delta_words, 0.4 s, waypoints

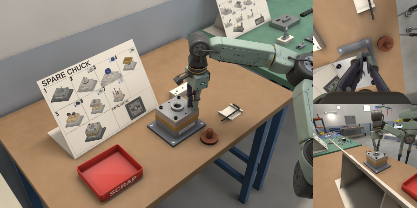R 136 764 948, 0 100 0, 39 0 -92, 8. Base. Camera 880, 0 63 78, 100 1 0

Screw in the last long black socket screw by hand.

R left 1 down 1 away 1 cw 49 close 8 B500500500
